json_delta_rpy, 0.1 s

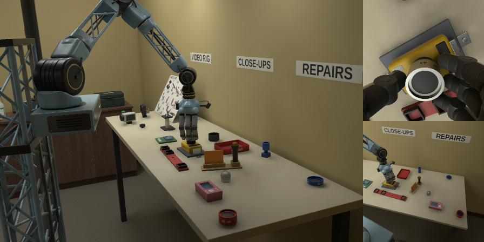R 575 311 91, 0 0 -100, -34 -94 0, 48, tips 0 -35 176, 30 27 177, 0 36 179, -30 26 177. Base. Camera 308 -1366 564, 13 96 -23, 99 -15 -6

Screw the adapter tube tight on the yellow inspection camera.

{"arm": {"position": {"x": 0.2, "y": 0.4, "z": 0.0}, "rotation": {"roll": 0.0, "pitch": 0.0, "yaw": 4.2}, "grip": 0.36, "thumb": {"thumb_x": 0.0, "thumb_y": -4.3, "thumb_z": 0.1}, "index": {"index_x": 0.0, "index_y": 4.8, "index_z": 0.0}, "middle": {"middle_x": 0.0, "middle_y": 3.4, "middle_z": 0.0}, "ring": {"ring_x": 0.0, "ring_y": 4.8, "ring_z": 0.1}}}
